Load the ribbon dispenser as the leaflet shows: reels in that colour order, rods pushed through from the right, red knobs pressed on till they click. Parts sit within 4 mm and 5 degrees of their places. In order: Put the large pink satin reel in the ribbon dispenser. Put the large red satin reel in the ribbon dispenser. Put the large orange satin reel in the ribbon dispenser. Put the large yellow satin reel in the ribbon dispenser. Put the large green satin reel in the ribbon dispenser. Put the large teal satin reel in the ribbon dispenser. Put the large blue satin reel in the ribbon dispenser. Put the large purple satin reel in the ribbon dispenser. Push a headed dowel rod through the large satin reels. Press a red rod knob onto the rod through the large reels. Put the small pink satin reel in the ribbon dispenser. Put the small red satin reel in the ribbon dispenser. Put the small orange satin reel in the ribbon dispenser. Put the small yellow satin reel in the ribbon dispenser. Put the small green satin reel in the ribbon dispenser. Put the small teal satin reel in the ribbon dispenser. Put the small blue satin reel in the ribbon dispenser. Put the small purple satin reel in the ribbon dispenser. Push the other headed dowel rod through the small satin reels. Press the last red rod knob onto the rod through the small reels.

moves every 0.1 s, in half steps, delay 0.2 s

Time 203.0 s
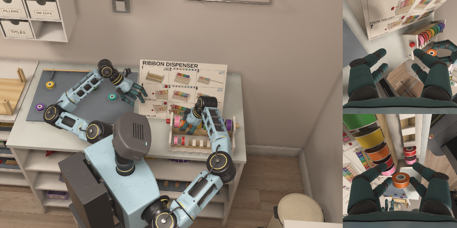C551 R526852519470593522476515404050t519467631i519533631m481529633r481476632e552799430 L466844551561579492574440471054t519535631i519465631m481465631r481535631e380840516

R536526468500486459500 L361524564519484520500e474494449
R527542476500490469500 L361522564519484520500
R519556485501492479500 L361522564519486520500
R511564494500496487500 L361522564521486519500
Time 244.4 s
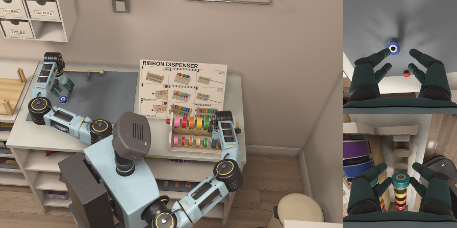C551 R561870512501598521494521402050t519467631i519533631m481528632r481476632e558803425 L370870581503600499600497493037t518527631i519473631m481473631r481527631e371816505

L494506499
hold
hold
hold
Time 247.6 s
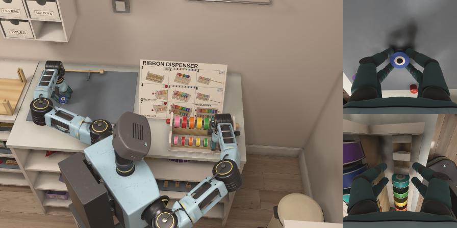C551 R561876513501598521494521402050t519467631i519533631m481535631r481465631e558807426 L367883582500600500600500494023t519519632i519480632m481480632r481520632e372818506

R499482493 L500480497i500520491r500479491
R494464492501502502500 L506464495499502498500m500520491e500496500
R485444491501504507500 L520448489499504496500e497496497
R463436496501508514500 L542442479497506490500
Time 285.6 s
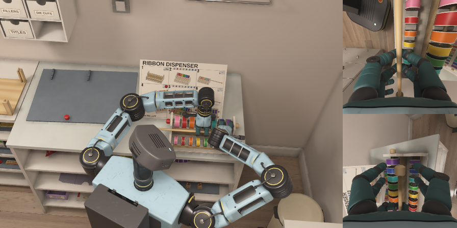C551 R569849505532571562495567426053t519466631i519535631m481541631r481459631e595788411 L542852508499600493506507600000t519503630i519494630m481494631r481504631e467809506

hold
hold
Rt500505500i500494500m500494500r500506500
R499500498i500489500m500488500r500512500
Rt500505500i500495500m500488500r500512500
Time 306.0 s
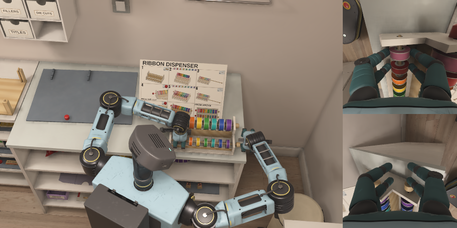C551 R596874515503581559496559419030t519477631i519523632m481523632r481478631e603810409 L518876515501597526506474596037t519527631i519473631m481473631r481527631e442815515

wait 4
R499498498
hold
hold
Lt500497499i500504499m500504499r500496499
Lt500499500i500501500m500501500r500499500
Lt500502500i500498500m500498500r500502500
Lt500503500i500497500m500497500r500503500
hold
hold
L497494497
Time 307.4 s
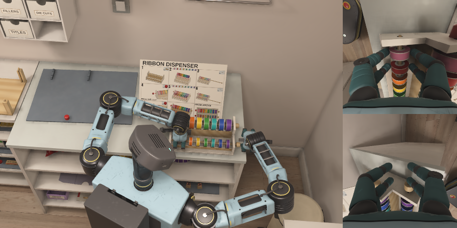C551 R597873515503581559496559419030t519477631i519523632m481523632r481478631e603810408 L518876515501597526506474596041t519529631i519471631m481471631r481529631e442815515

R494500499 L498484494
R490500498 L497464490
R484498500 L497438484
R482498500 L490418482501502502500
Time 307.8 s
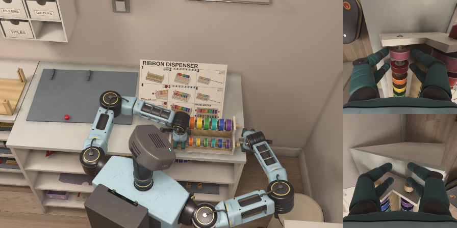C551 R597874515503581559496559419030t519477631i519523632m481523632r481478631e603810408 L518876515501597526506474596044t519530631i519470631m481470631r481530631e442815515

R483498498 L478412489503506503500
R486498499m500499500 L459420507504512507500
L434438533509520514500
L412456556511528520500
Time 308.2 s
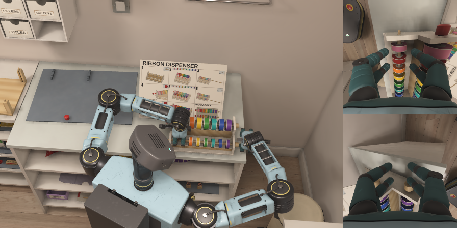C551 R594874515503581559496559419030t519477631i519523632m481523632r481478631e602810409 L517865513501596526507474596044t519530631i519470631m481470631r481530631e441810515

L394470573513532523500
Rm500500499 L381478579515536524500
L373484578516538526500
L366490570516538526500e383500477
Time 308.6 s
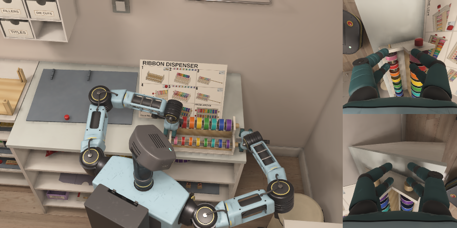C551 R594874515503581559496559419030t519477631i519523632m481523632r481478631e602810409 L505857520498595531521470593044t519530631i519470631m481470631r481530631e431807515

L360496560516538526500
L357500549516538526500
Rm500499500 L354502542516538526500
L352504540517538527500
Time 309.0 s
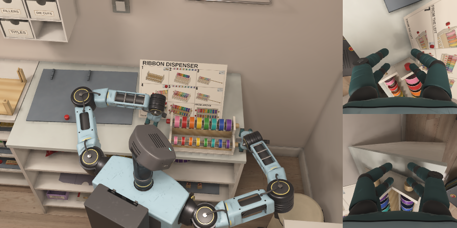C551 R594874515503581559496559419030t519477631i519523632m481523631r481478631e602810409 L486855532493591540543466584044t519530631i519470631m481470631r481530631e413807512

L351504539517538527500
L350504537517536527500
L350504537516536526500
L350504537517538525500
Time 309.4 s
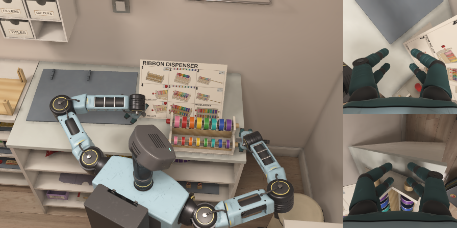C551 R594874515503581559496559419030t519477631i519523632m481523631r481478631e602810409 L466855538491587548561466572044t519530631i519469631m481470631r481530631e392812502

L350504537517538525500
L350502537519538526500e422552360
L350502537517536527500e440554363
L351504536517536527500e454548365
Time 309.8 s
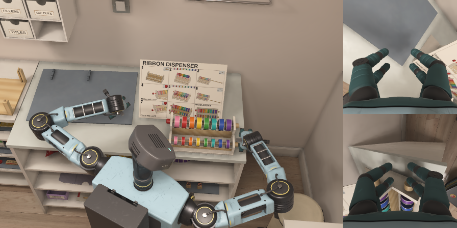C551 R594874515503581559496559419030t519477631i519523632m481523631r481478631e602810409 L441855545492580559580470552044t519530631i519469631m481470631r481530631e375819484

L352508533517538525500e469542368
L351514529517538525500e480530374
L350518522519538526500e490524380
Rm500499500 L348524513519538526500e498516390
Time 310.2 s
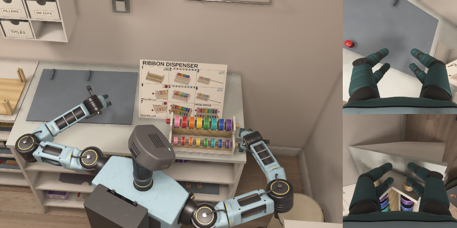C551 R594874515503581559496559419030t519477631i519523632m481523631r481478631e602810409 L418856552494574567592479532044t519530631i519469631m481470631r481530631e366827463

L350532506519536526500e503510399
L358538503516534523500e505506418
L376542500515530521500
L402540500513524516500
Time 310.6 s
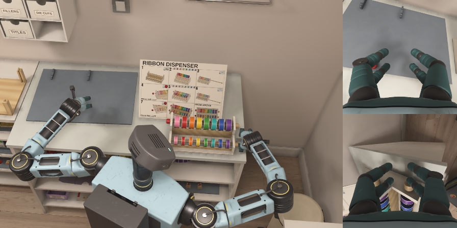C551 R594874515503581559496559419030t519477631i519523632m481523631r481478631e602810409 L398859555499568573598488513044t519530631i519469631m481470631r481530631e365830445

L436534498509514511500
Rm500498500 L463526496
L483516498503502503500
L493508498
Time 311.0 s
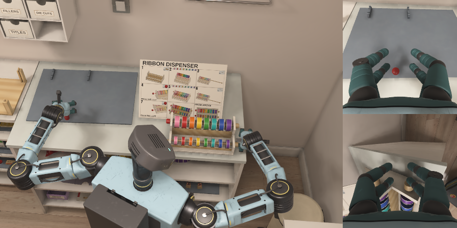C551 R594874515503581559496559419030t519477631i519523632m481523631r481478631e602810409 L379866556504562578600498496044t519530631i519469631m481470631r481530631e366830437

hold
hold
hold
Rm500499499
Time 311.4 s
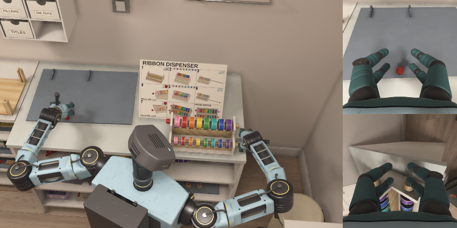C551 R594874515503581559496559419030t519477631i519523632m481522631r481478631e602810409 L377868556504562579600500495044t519530631i519469631m481470631r481530631e366830436

hold
hold
L500498497
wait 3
L500510497t500495500i500505500m500505500r500495500
Rm500499500 L502520496
L501534494t500495500i500506500m500505500r500495500
L501540494t500499500i500502500m500502500r500498500e502512499
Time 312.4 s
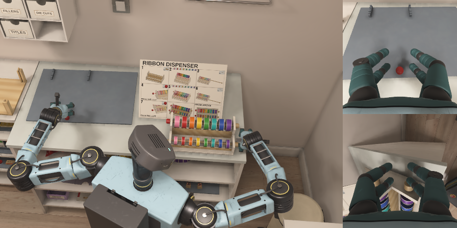C551 R594874515503581559496559419030t519477631i519523632m481523631r481478631e602810409 L377869555504562579600500495040t519528631i519471631m481471631r481528631e366830436

L501544494t500494499i500510498m500510498r500491498e502512499
L499540496t500499500i500502500m500501500r500499500e503516503
L500534497t500494499i500509498m500508498r500492498e501510504
L500526497t500501501i500498501m500498501r500501501
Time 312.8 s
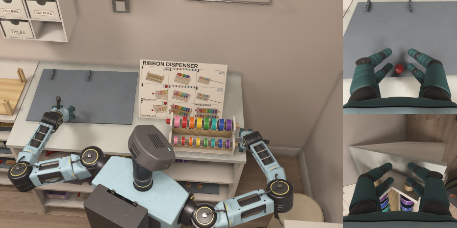C551 R594874515503581559496559419030t519477631i519523632m481523631r481478631e602810409 L377875555504562579600500495029t519523631i519478631m481478631r481522631e366831436

L500518497t500501500i500498500
Lm500497501r500503501
Lt500501500i500498500
hold
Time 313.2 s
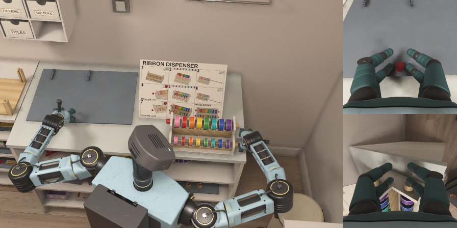C551 R594874515503581559496559419030t519477631i519523632m481523631r481478631e602810409 L377879555504562579600500495027t519522631i519479631m481478631r481521631e366833436

hold
Lm500507500r500491500
Lm500509500
Lm500509500r500491500
Lm500510499r500492499
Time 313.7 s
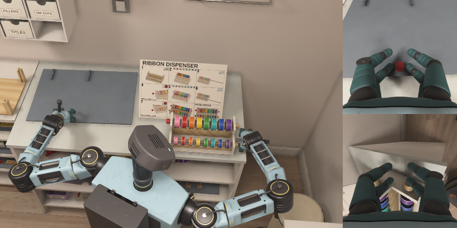C551 R594874515503581559496559419030t519477631i519523632m481523631r481478631e602810409 L377879555504562579600500495029t519523631i519477631m481480631r481519631e366833436

Lm500511499r500489498
Lm500511498
Lr500488497
hold
Lr500489497
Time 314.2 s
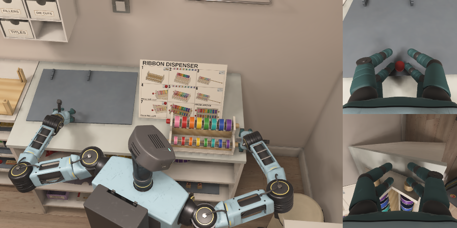C551 R594874515503581559496559419030t519477631i519523632m481523631r481478631e602810409 L377879555504562579600500495029t519523631i519477631m481482633r481517633e366833436

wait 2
L499490498
L502478499
L510464497496496495500
L524454491491492492500
L546460483484486487500e499500508
L564470477479480481500
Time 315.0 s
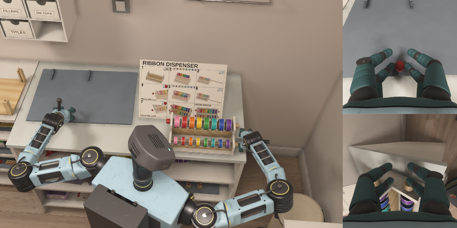C551 R594874515503581559496559419030t519477631i519523632m481523631r481478631e602810409 L378877555504562578600500495029t519523631i519477631m481482633r481517633e366832436

L577480474475474476500
L584486470471472474500
L588490469470472473500
L590492468467472473500e495498551
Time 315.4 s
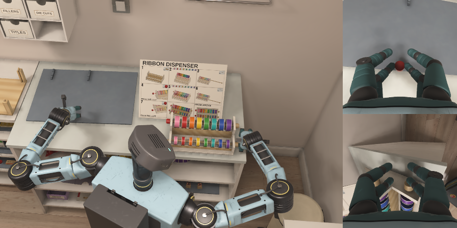C551 R594874515503581559496559419030t519477631i519523632m481523631r481478631e602810409 L388871551503570571599489507029t519523631i519477631m481482633r481517633e366832437

L590492468467470473500
L590492468467470473500
L590494468467470473500
L591494469469470471500
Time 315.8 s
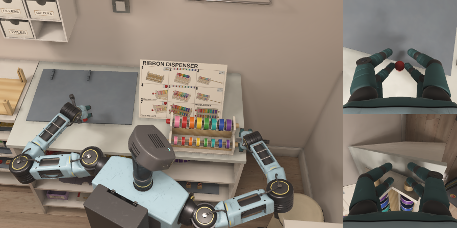C551 R594874515503581559496559419030t519477631i519523632m481523631r481478631e602810409 L402870546504581559594477525029t519523631i519477631m481482633r481517633e365831444

L591494469469470471500e504494569
L590492468468472470500
L590492468466472471500
L590494468466472471500
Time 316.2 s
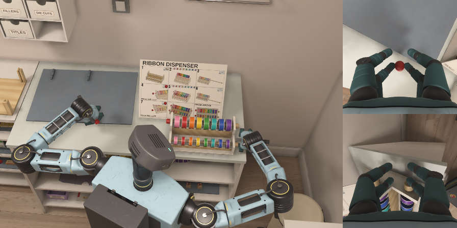C551 R594874515503581559496559419030t519477631i519523632m481523631r481478631e602810409 L416870541508589546584469545029t519523631i519477631m481482633r481517633e365829454

L588494469467470473500
L588494469469470471500
L588494469469470471500
L589494466469472471500
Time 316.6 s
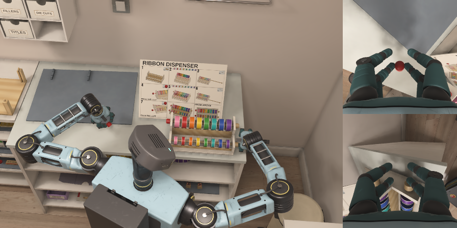C551 R594874515503581559496559419030t519477631i519523632m481523631r481478631e602810409 L430869536516594531571467563029t519523631i519477631m481482633r481517633e367827465

L589494466469472471500
L590494468468472470500
L588494469468470470500
L588496469468470470500
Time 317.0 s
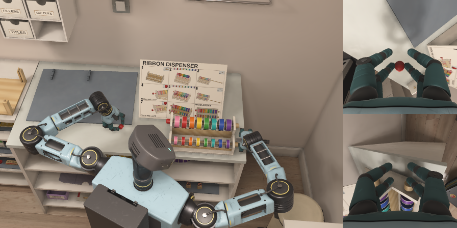C551 R594874515503581559496559419030t519477631i519523632m481523631r481478631e602810409 L443868532524595521557469576029t519523631i519477631m481482633r481517633e369824473

L587496468468470470500
L589496466468470470500
L589496466468470470500
L588496469469470471500
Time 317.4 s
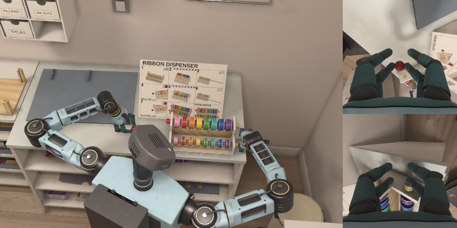C551 R594874515503581559496559419030t519477631i519523632m481523631r481478631e602810409 L459868526538592508537477590029t519523631i519477631m481482633r481517633e373821481

L587496468469470471500
L588496469470472470500
L584496470473474473500
L579498474478478476500
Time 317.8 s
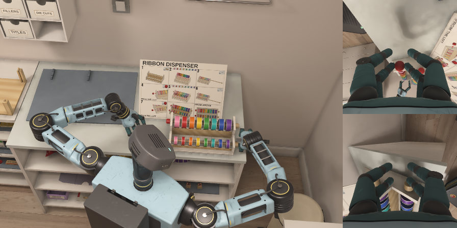C551 R594874515503581559496559419030t519477631i519523632m481523631r481478631e602810409 L473867521550586500519489598029t519523631i519477631m481482633r481517633e376819487

L567498481483486483500e531486534
L554502487491492489500e530486530
L536502494e522484524
L523504497499498496500e517494517
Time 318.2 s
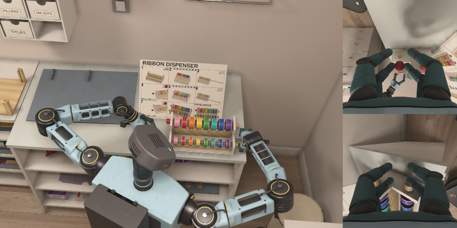C551 R594874515503581559496559419030t519477631i519523632m481523631r481478631e602810409 L486867518560580496507499600029t519523631i519477631m481482633r481517633e381818492

Rm500498501 Le506496508
hold
hold
hold
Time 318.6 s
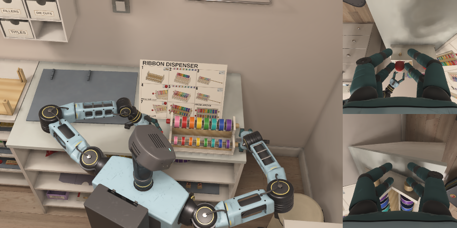C551 R594874515503581559496559419030t519477631i519523632m481522631r481478631e602810409 L490867517561579496506500600029t519523631i519477631m481482633r481517633e383816495

Rm500499499 L500516500
L503532500
L504550502
Rm500499499 L506558501
L507554499
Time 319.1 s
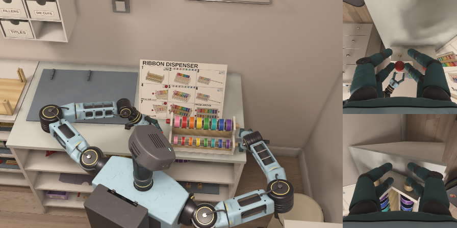C551 R594874515503581559496559419030t519477631i519523632m481522632r481478631e602810409 L490869517561579496506500600029t519523631i519477631m481482633r481517633e384817495

L509544498
L512528498
L514514499
L516506497
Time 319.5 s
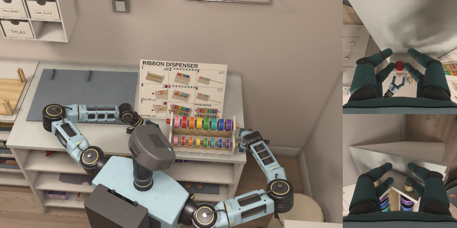C551 R594874515503581559496559419030t519477631i519523632m481522631r481478631e602810409 L491877518561579496506500600029t519523631i519477631m481482633r481517633e386818498

L515502496
L513500497
L510500497
hold
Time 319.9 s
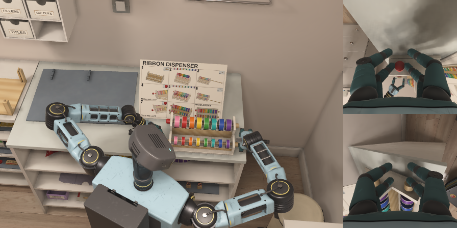C551 R594874515503581559496559419030t519477631i519523632m481522631r481478631e602810409 L494879518561579496506500600029t519523631i519477631m481482633r481517633e388818500

L503498497
hold
hold
hold
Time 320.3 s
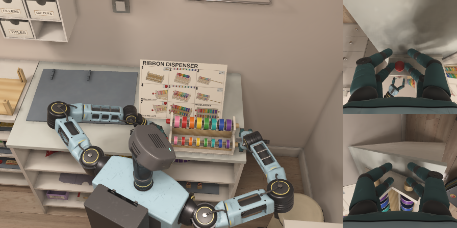C551 R594874515503581559496559419030t519477631i519523632m481522631r481478631e602810409 L495880517561579496506500600029t519523631i519477631m481482633r481517633e389818501

L502500499
L504500499
L504500499
L506498498
hold
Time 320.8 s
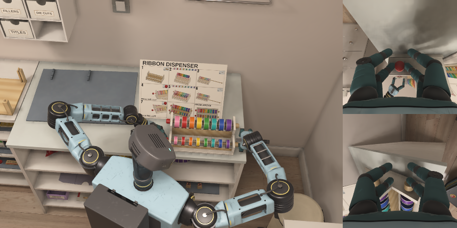C551 R594874515503581559496559419030t519477631i519523632m481522631r481478631e602810409 L496880517562579496506500600029t519523631i519477631m481482633r481517633e390817501

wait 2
Lm500508498r500492498
L502500499m500503499r500497499
Lt500501500i500499500m500499500r500501500
Lt500504500i500496500m500497500r500503500
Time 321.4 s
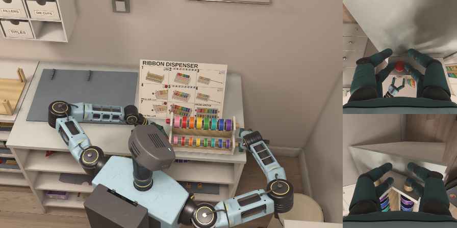C551 R594874515503581559496559419030t519477631i519523632m481522631r481478631e602810409 L497879517562579496506500600029t519523631i519477631m481482633r481517633e390817501

Lt500501500i500499500m500497500r500503500
Rm500500499 Lt500499500i500501500
Rm500501500 Lm500494499r500506499
L496498498m500496498r500505498
L490498498m500498498r500503498
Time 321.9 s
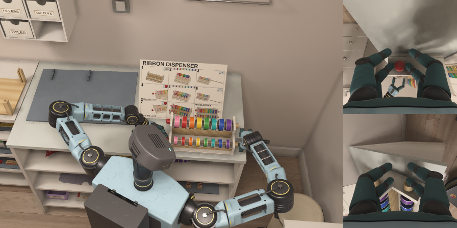C551 R594874515503581559496559419030t519477631i519523632m481522631r481478631e602810409 L497880517562579496506500600033t519525631i519476631m481479634r481521633e391817502

L483500498r500500498
L473502499m500501499r500499499
L469502500
L472500510
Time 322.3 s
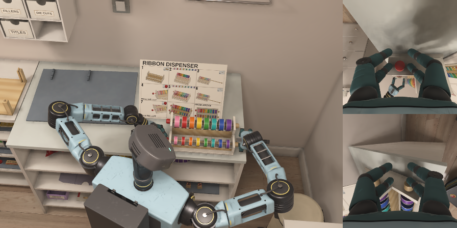C551 R594874515503581559496559419030t519477631i519523632m481523631r481478631e602810409 L496880517562579496506500600030t519523631i519477631m481476632r481524631e390818501

L480498519m500501500
L488498530
Rm500500501 L495498532
L505498525
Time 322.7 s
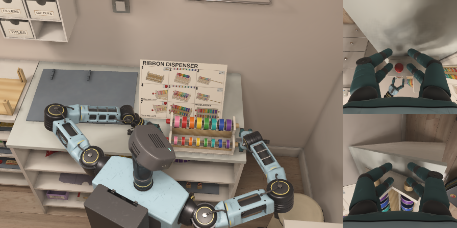C551 R594873515503581559496559419030t519477631i519523632m481523631r481478631e602810409 L492880518562579496506500600030t519523631i519477631m481476631r481524631e387818498

L509498514
L514498504
R494500499 L513500500
R492500499 L514500499
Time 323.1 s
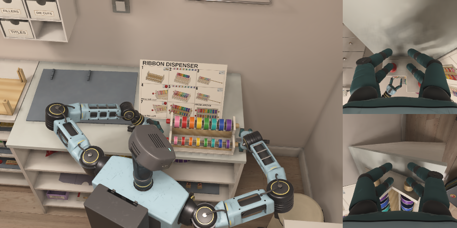C551 R594873515503581559496559419030t519477631i519523632m481522631r481478631e602810409 L492880523562579496506500600030t519523631i519477631m481477631r481524631e388818500

L513500497
R489498499 L516498497
R487498500 L519498498
Rm500500499 L519498498
